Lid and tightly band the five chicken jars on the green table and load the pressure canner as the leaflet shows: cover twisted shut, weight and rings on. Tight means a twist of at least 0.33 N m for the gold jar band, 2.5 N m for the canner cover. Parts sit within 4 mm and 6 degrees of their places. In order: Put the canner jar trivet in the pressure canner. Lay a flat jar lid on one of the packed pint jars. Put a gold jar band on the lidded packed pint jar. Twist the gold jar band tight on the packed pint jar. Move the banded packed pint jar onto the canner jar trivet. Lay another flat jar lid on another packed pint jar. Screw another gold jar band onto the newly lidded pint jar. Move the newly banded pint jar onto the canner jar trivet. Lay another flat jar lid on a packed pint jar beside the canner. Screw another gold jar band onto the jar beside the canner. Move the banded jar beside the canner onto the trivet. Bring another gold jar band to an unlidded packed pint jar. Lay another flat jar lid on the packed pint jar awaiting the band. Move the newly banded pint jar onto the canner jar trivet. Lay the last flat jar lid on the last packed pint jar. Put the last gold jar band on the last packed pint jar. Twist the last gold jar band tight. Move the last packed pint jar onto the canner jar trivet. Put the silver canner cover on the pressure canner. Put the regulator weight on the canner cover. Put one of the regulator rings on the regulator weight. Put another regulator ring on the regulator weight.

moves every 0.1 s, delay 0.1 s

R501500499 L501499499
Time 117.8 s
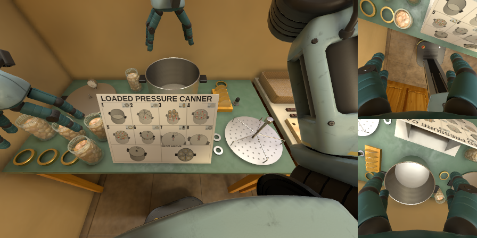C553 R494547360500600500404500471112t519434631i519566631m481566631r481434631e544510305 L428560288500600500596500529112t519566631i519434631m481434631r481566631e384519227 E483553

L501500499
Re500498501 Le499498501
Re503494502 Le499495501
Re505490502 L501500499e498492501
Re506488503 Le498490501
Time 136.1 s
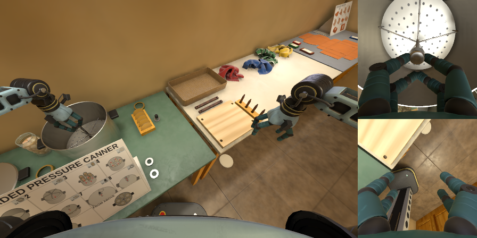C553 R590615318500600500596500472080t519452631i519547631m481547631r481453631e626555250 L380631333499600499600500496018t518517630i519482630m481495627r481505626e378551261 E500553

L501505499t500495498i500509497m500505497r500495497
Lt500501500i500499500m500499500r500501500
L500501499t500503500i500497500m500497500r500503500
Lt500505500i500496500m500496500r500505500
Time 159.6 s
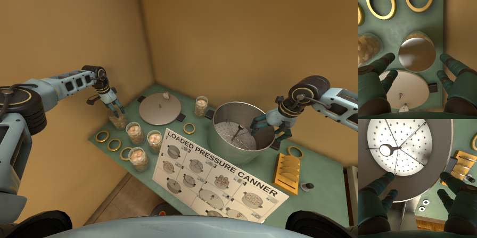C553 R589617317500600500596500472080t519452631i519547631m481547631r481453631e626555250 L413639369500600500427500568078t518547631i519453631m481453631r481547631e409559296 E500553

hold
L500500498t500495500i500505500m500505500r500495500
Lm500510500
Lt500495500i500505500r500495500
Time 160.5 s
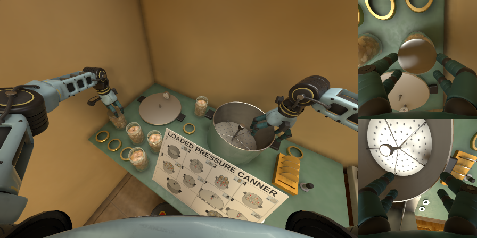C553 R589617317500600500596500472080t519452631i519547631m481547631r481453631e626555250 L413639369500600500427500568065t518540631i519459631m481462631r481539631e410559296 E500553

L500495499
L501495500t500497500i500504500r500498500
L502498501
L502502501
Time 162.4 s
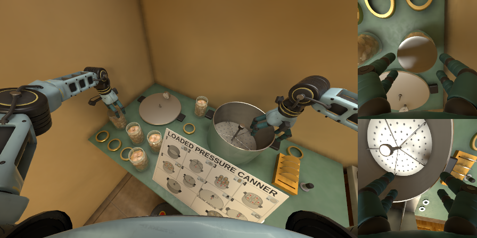C553 R589617317500600500596500472080t519452631i519547631m481547631r481453631e626555250 L413639370500600500427500568077t518547631i519453631m481453631r481546631e410559297 E500553

L498498496
hold
hold
hold
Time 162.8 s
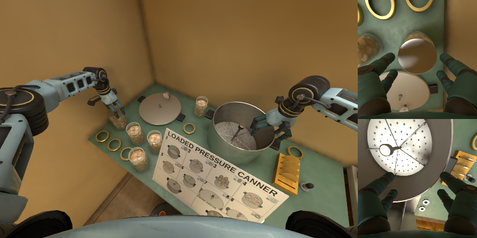C553 R589617317500600500596500472080t519452631i519547631m481547631r481453631e626555250 L413639369500600500427500568078t518547631i519453631m481453631r481546631e409559296 E500553

Lt500495500i500505500m500510500r500496500
hold
Lt500495500i500505500m500504500r500496500
Lt500495500i500505500m500504500r500496500
Lt500495500i500505500r500495500
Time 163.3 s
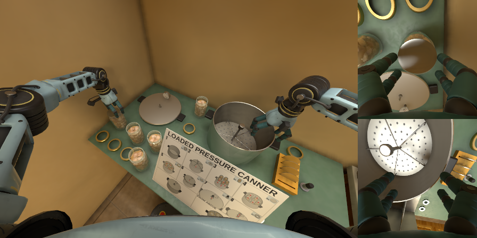C553 R589617317500600500596500472080t519452631i519547631m481547631r481453631e626555250 L413639369500600500427500568066t518541631i519459631m481461632r481542631e409559296 E500553

Lt500496500i500505500
Lt500499500i500502500r500499500
Lt500498500i500503500m500502499r500499500
L500498499
L500496499
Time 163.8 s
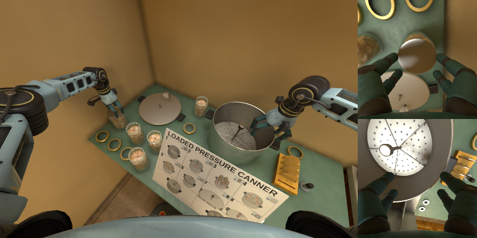C553 R589617317500600500596500472080t519452631i519547631m481547631r481453631e626555250 L413639369500600500427500568065t518540631i519459631m481464631r481539631e410559296 E500553

L501495499
L502497500
L502500501
L502504501
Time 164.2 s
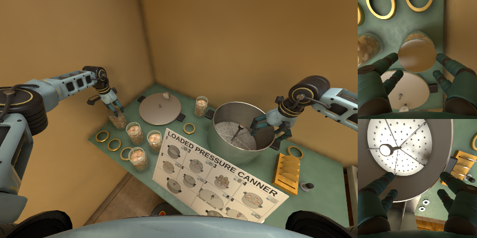C553 R589617318500600500596500472080t519452631i519547631m481547631r481453631e626555250 L413638370500600500427500568065t518540631i519459631m481465631r481539631e410559297 E500553

L501505500t500499500i500502500
Lt499500500i500501500
Lt500502500i500498500m500498500r500502500
Lt500504500i500496500m500495500r500505500
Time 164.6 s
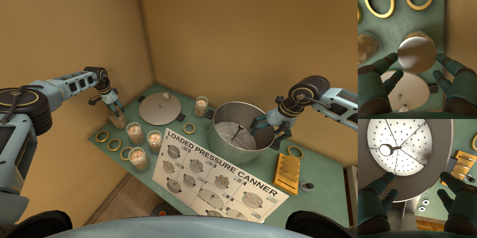C553 R589617318500600500596500472080t519452631i519547631m481547631r481453631e626555250 L414639370500600500427500568066t518541631i519458631m481464631r481539631e411560297 E500553

Lt500506500i500493500m500490500r500507500
Li500495500
L500499498t500502500i500498500
Lm500497500
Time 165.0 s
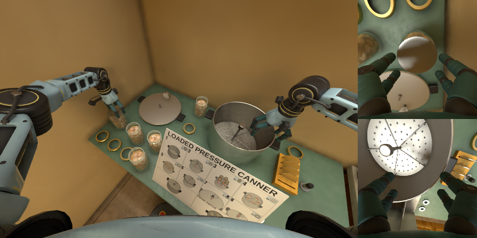C553 R589617317500600500596500472080t519452631i519547631m481547631r481453631e626555250 L414640370500600500427500568077t518546631i519453631m481456631r481545631e411560297 E500553

Li500501500
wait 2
L499498498t500501500i500499500m500498500r500501500
L499497497
L498498497
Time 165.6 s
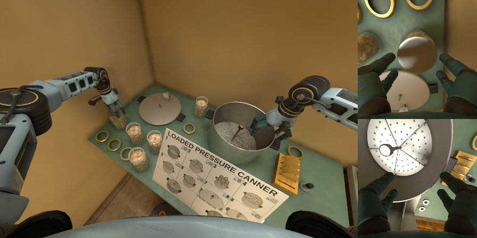C553 R589617317500600500596500472080t519452631i519547631m481547631r481453631e626555250 L414639370500600500427500568077t518547631i519453631m481454631r481546631e410559297 E500553

L498499497
hold
Lt500495500i500506500m500506500r500496500
L500499498i500510500
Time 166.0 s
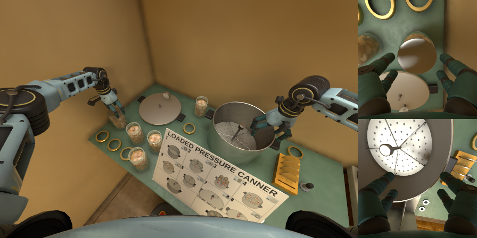C553 R589617317500600500596500472080t519452631i519547631m481547631r481453631e626555250 L413639369500600500427500568076t518546631i519454631m481454631r481546631e410559296 E500553

Lt500495500i500505500r500496500
Lt500495500i500505500m500505500r500496500
Lt500495500i500499500m500505500r500496500
Lr500496500
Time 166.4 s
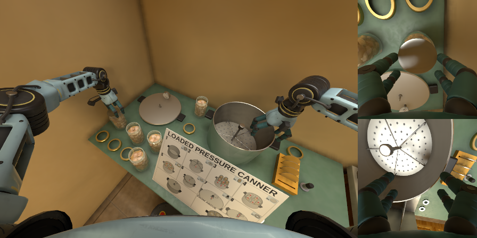C553 R589617317500600500596500472080t519452631i519547631m481547631r481453631e626555250 L413639369500600500427500568065t518540631i519459631m481460631r481541631e410559296 E500553

Lt500499500i500502500m500502500r500499500
Lt500499500i500505500m500502500r500498500
L500499498t500498500i500506500m500502500r500498500
L500497498
L500495499i500504500
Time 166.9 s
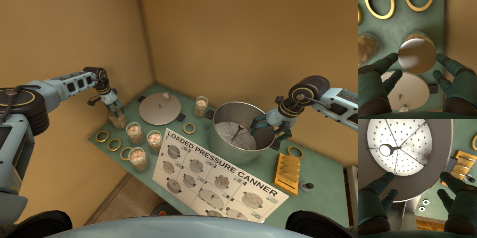C553 R589617317500600500596500472080t519452631i519547631m481547631r481453631e626555250 L413639369500600500427500568064t518540631i519459631m481463631r481538631e410559296 E500553

L501496500m500501500
L501498501
L502502500
L501504499i500503500
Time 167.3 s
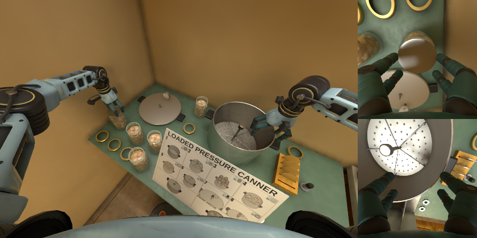C553 R589617317500600500596500472080t519452631i519547631m481547631r481453631e626555250 L414639370500600500427500568064t518540631i519459631m481464631r481538631e410559297 E500553

L500504499t500499500i500501500
Lt500501500i500499500m500499500r500501500
Lt500504500i500497500m500496500r500504500
Lt500505500i500495500m500494500r500506500
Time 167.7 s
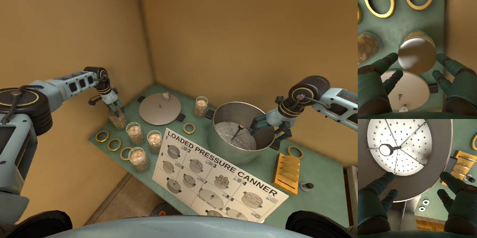C553 R589617318500600500596500472080t519452631i519547631m481547631r481453631e626555250 L414639370500600500427500568067t518542631i519458631m481463631r481539631e411560297 E500553

Lt500506500i500494500m500491500r500507500
L500499498t500503500i500497500
hold
hold
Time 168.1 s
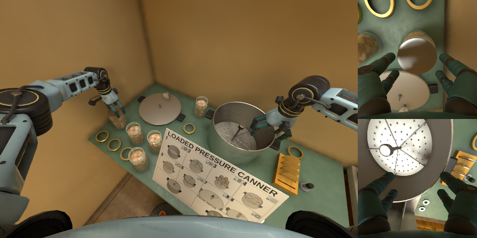C553 R589617317500600500596500472080t519452631i519547631m481547631r481453631e626555250 L414640370500600500427500568076t518546631i519454631m481455631r481545631e411560297 E500553

hold
L499492496500501500500e498492500
L499484492500503500500
L498477479500510500500
L497476463500518500500
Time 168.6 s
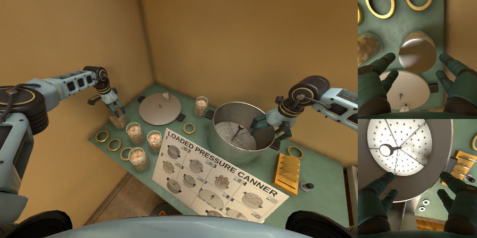C553 R589617317500600500596500472080t519452631i519547631m481547631r481453631e626555250 L414637368500600500429500570076t518546631i519454631m481455631r481545631e407555295 E500553

L495483444500527500500
L494496432499533499500
L495516431499534499500
L497533438498531499500e468513462
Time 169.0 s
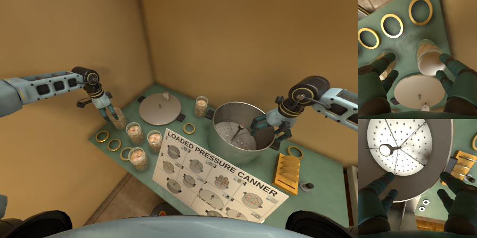C553 R589617317500600500596500472080t519452631i519547631m481547631r481453631e626555250 L412632351499600501454499589076t518546631i519454631m481455631r481545631e389548280 E500553

L498549450499525499500e481519477
L498556461499520500500e491524486
L498550471499514500500e496522493
L499537480500510500500e498518496
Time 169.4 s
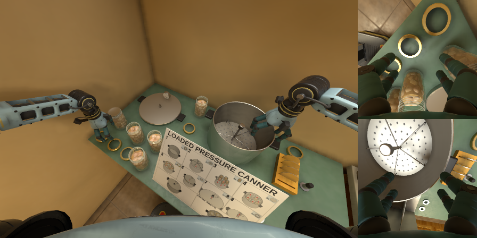C553 R589617318500600500596500472080t519452631i519547631m481547631r481453631e626555251 L411651333500600500484500599076t518546631i519454631m481454631r481545631e384556274 E500553

L499520488
hold
hold
hold
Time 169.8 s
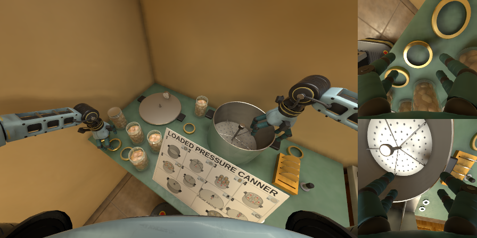C553 R589616318500600500596500472080t519452631i519547631m481547631r481453631e626555251 L411655330500600501488499599076t518546631i519454631m481454631r481545631e383557273 E500553

hold
hold
hold
L501500500
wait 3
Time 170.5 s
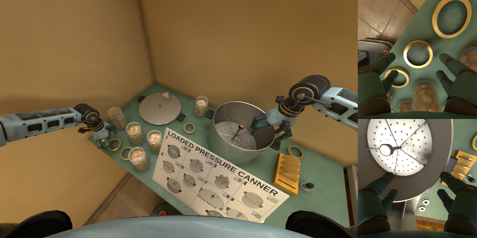C553 R589616318500600500596500472080t519452631i519547631m481547631r481453631e626555251 L411656331500600501488499599076t518546631i519454631m481454631r481545631e384557273 E500553

hold
L499506499
L498515500
L498526500
L499532501m500501500
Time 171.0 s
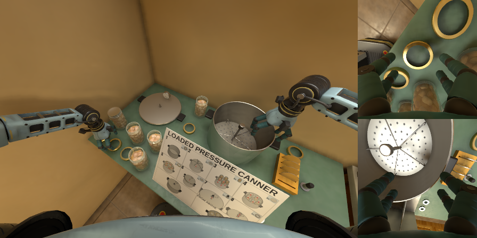C553 R589616318500600500596500472080t519452631i519547631m481547631r481453631e626555251 L410659331500600500488500599076t518546631i519454631m481454631r481545631e385559275 E500553

L499529500500500500500t500495500i500507500m500508500r500494500
L500520499t500498500i500502500m500501500r500499500
L500510498t500494500i500509500m500509500r500491500
Lt500501500i500499500m500498500r500501500
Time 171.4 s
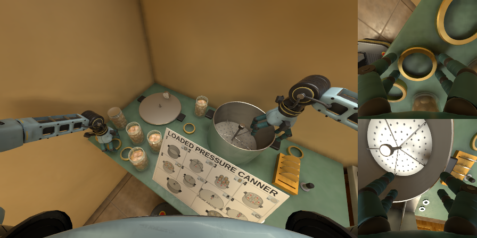C553 R589616318500600500596500472080t519452631i519547631m481547631r481453631e626555250 L410668331500600500488500599070t518544631i519457631m481458631r481543631e388563277 E500553

hold
Lt500495500i500504500m500500501r500501500
Lt500495500i500504500m500501500r500501500
Lm500501500
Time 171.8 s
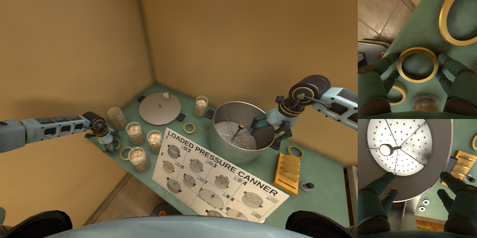C553 R589616318500600500596500472080t519452631i519547631m481547631r481453631e626555250 L410669331500600500488500599064t518540631i519460631m481458631r481543631e387563277 E500553

Lt500499500i500501500m500501500r500499500
Lt500490499i500516498m500516499r500484499
Lt500480496i500531493m500531494r500469494
Lt500473494i500540488m500539489r500461489
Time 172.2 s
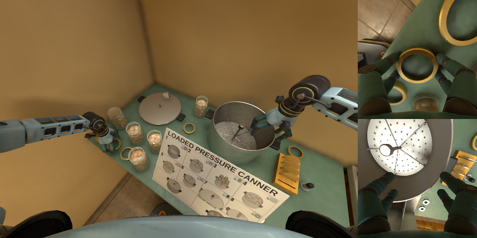C553 R589616318500600500596500472080t519452631i519547631m481547631r481453631e626555250 L410669331500600500488500599059t518538631i519462631m481461631r481539631e387563277 E500553

Li500538488
Lt500477495i500536489m500536490r500466491
Lt500479496i500534491m500534492r500469493
Lt500480497i500531493m500531493r500471494
Lt500481497i500530493m500530493r500472494
Li500529493m500529494r500473495
R496498497 L500495499t499482497m500528494r500474495
R489496493 L500488499i500528494
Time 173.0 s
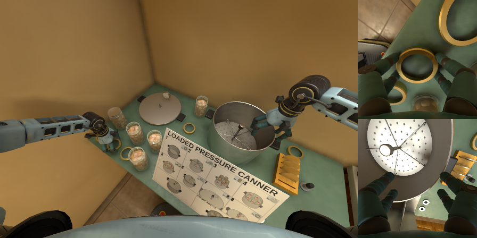C553 R589616318500600500596500472080t519452631i519547631m481547631r481453631e626555250 L410668331500600500488500599059t519538631i519462631m481461631r481538631e387563277 E500553

R478496487 L499475499
R466497480 L499460499
R462500478 L499446499
R466502481 L500436499e487475483
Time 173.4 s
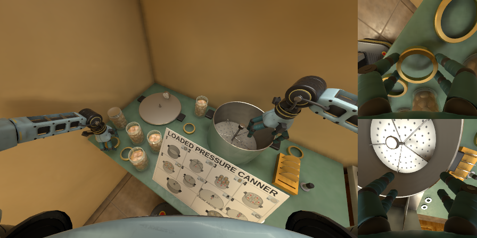C553 R581615313501600500596500472080t519452631i519547631m481547631r481453631e626556251 L410659331500600501488499599059t518538631i519462631m481461631r481538631e383558273 E500553

R477503487 L500433499e488477482
R488503493 L501435500
L501445499
R499500498 L500458499
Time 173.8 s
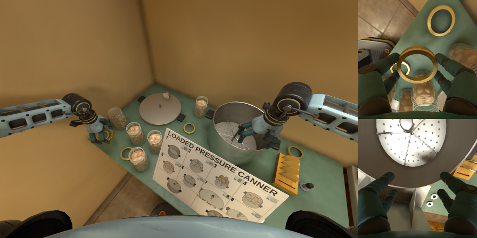C553 R574617309501600500596499472080t519452631i519547631m481547631r481453631e625556253 L410637331500600501488499599059t518538631i519462631m481461631r481538631e380552266 E500553

L500473499
hold
hold
hold
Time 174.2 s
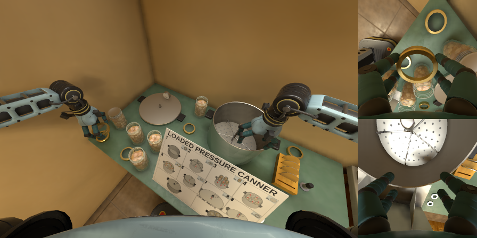C553 R573617309500600500596500472080t519452631i519547631m481547631r481453631e625556253 L410628331500600500488500599059t518538631i519462631m481461631r481538631e379551265 E500553

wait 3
R501500499
L500499499
hold
hold
B500497496
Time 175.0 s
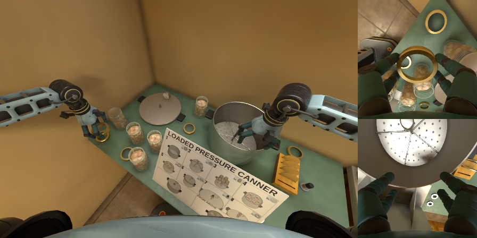C553 R574617309500600500596500472080t519452631i519547631m481547631r481453631e625556253 L410628331500600500488500599059t518538631i519462631m481461631r481538631e379551264 E500553

B500488483
B500475465
B499464450
B499457441
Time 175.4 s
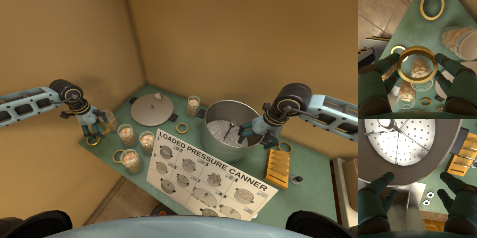C553 R575616309501600500596499472080t519452631i519547631m481547631r481453631e628556252 L412629331501600500488500599059t518538631i519462631m481461631r481538631e381550265 E500553

B499456438
B499459443
B499467454
B500479470
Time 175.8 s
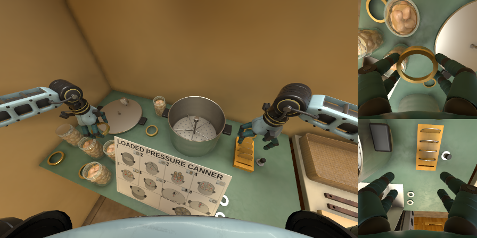C553 R573617309500600500596500472080t519452631i519547631m481547631r481453631e622556254 L409628331499600500488500599059t518538630i519462631m481461631r481538631e375551263 E500553

hold
hold
hold
hold
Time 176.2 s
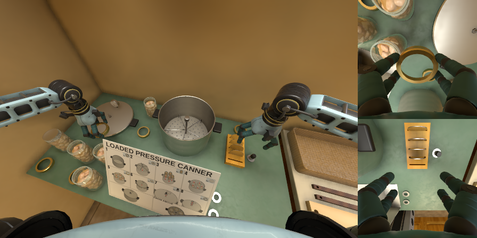C553 R574616309501600500596499472080t519452631i519547631m481547631r481453631e627556253 L410629331500600500488500599059t518538630i519462631m481461631r481538631e380551264 E500553

hold
hold
hold
hold
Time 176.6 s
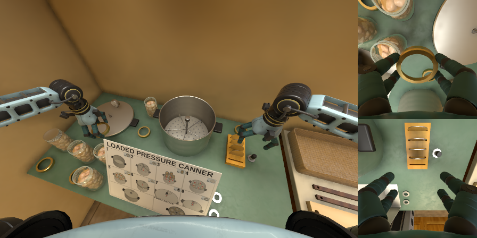C553 R573617309500600500596500472080t519452631i519547631m481547631r481453631e625556253 L410628331500600500488500599059t518538631i519462631m481461631r481538631e378551265 E500553

L498500499500499500500
L495498499500494500500
L490495499500487500500
L481491499500475500500
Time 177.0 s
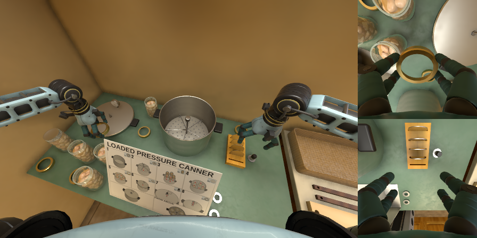C553 R574617309500600500596500472080t519452631i519547631m481547631r481453631e625556253 L409628331500600500482500598059t518538631i519462631m481461631r481538631e379551264 E500553

L473487499500464500500
L466485499500455500500
L462485499500451500500
L460486499500448500500
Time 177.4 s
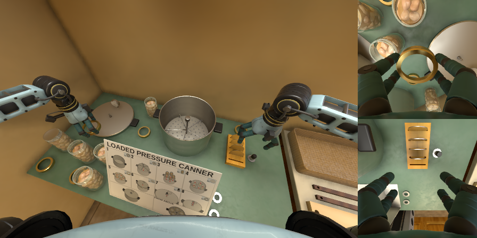C553 R574617309500600500596500472080t519452631i519547631m481547631r481453631e625556253 L396623331500600500432500573059t518538630i519462631m481461631r481538631e377551259 E500553

L459488499500448500500
L459490499500447501500
L460492499500448501500
L460495499500447501500
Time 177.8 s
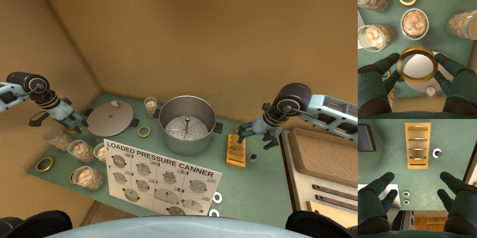C553 R574617309500600500596500472080t519452631i519547631m481547631r481453631e625556253 L382619331500600500402500519059t518538630i519462631m481461631r481538631e376551256 E500553

L460498499500447500500e501498499
L460501499500448500500e502497502
L460503499500448501500
L460506499500448501500
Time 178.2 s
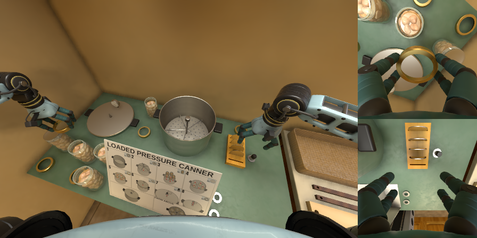C553 R574617309500600500596500472080t519452631i519547631m481547631r481453631e626556253 L368620332501600500410500457059t518538630i519462631m481461631r481538631e376551256 E500553

L460508499500447501500
L460510499500447501500
L460512499501448501500
L462513499501450501500
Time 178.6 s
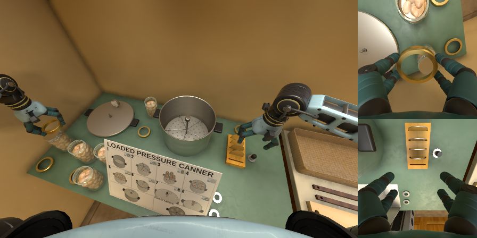C553 R574617309500600500596500472080t519452631i519547631m481547631r481453631e626556253 L354624332501600500453500412059t518538630i519462631m481461631r481538631e377552260 E500553

L465513499501454501500
L472511499500463501500
L480508499500474501500
L490504499500486501500
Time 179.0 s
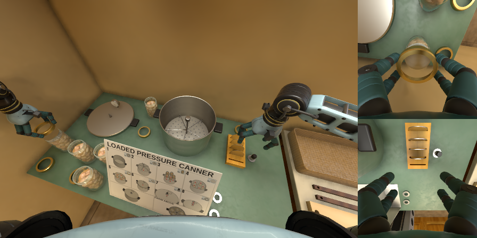C553 R574617309500600500596500472080t519452631i519547631m481547631r481453631e626556253 L345628331501600500493500400059t518538631i519462631m481461631r481538631e380554266 E500553

L496501499501494501500
hold
Li501529494m501528494r501474495
hold
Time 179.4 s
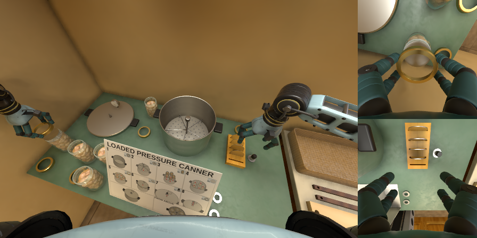C553 R574617309500600500596500472080t519452631i519547631m481547631r481453631e626556253 L344628332500600500496500400059t518538630i519462631m481461631r481538631e380554266 E500553

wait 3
L502499499
hold
hold
Lt500482498i501529494m501528494r501474495
Li501529494m501528494r501474495
